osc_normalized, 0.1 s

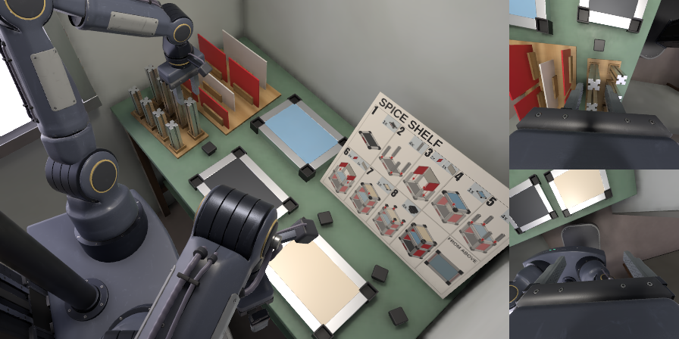R 262 -179 1147, 0 0 -100, 0 -100 0, 110. L 343 399 960, 0 0 -100, -94 -34 0, 42. Base. Camera 211 -342 1746, 22 49 -85, 92 -40 0

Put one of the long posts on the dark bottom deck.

[0.000, 0.000, 0.000, 0.000, 0.000, 0.000, -1.00, 0.001, -0.002, -0.021, 0.000, 0.000, 0.000, 0.24, 0.000, 0.000, 0.000]
